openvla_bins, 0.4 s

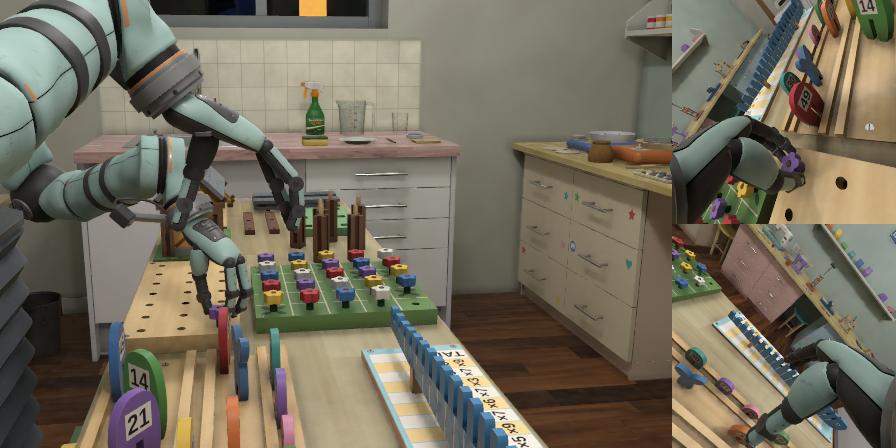R -89 -5 638, 0 98 22, 99 -3 15, 81, tips 13 -10 103, 18 89 104, 3 90 105. L -150 108 922, 0 98 22, -88 -10 45, 21, tips 13 -21 105, 21 -55 106, 6 -55 106. Base. Camera 334, 0 -98 -22

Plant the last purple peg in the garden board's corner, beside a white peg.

128 128 128 128 128 128 255 128 128 128 128 128 128 128 128 128 128 122 127 128 128 128 15 128 120 125 128 129 127 127 128 127 128 128 128
